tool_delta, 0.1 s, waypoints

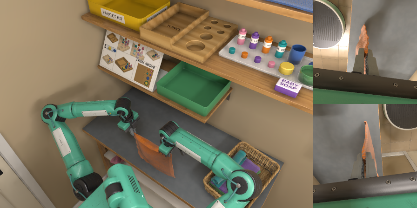R 25 1097 733, -1 99 13, -61 10 -79, 5. L -162 1099 871, 14 99 3, 61 -11 79, 5. Base. Camera 1362, -3 71 70, 100 4 0

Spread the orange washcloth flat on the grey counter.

R504500503500500501495 L504500504500500500495 B500500500
